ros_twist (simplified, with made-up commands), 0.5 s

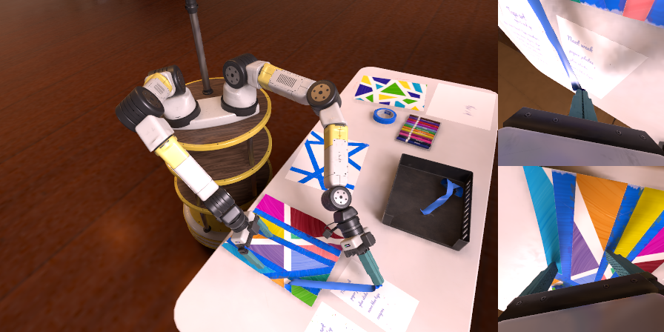R 718 90 17, 24 45 -86, -88 47 0, 110. L 916 387 62, 81 23 -54, -48 79 -39, 1. Camera 1220 3 929, -71 9 -70, 19 98 -7

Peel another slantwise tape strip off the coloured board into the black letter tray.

right_twist: {linear: {x: 0.000, y: 0.000, z: 0.000}, angular: {x: 0.00, y: 0.00, z: 0.00}}
right_gripper: {position: 0.110}
left_twist: {linear: {x: 0.077, y: 0.120, z: 0.010}, angular: {x: 0.16, y: -0.20, z: 0.05}}
left_gripper: {position: 0.000}
